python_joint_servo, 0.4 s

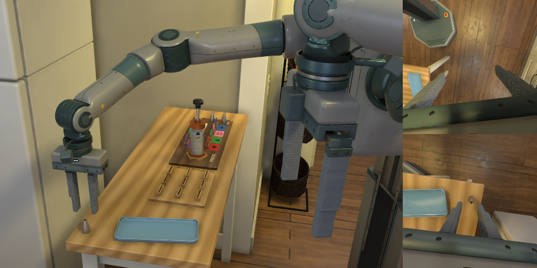R joints 84 9 -107 57 -85 72 -25, 735 -57 877, -2 0 -100, 95 -31 -2, 40. L joints 6 108 16 131 -62 94 -136, 353 436 1213, 0 0 -100, 0 100 0, 128. Torso joints 777. Base. Camera 564 932 1548, -12 -90 -42, -99 11 3
right.servo_j([1.467, 0.160, -1.859, 0.990, -1.476, 1.265, -0.430])
right.gripper.move(0.040)
left.servo_j([0.103, 1.884, 0.283, 2.291, -1.082, 1.641, -2.375])
left.gripper.move(0.128)
torso.move(0.777)
base.move(0.000, 0.000, 0.000)

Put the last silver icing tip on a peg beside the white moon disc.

right.servo_j([1.442, 0.132, -1.862, 0.943, -1.488, 1.243, -0.444])
left.servo_j([0.104, 1.883, 0.282, 2.291, -1.081, 1.642, -2.375])
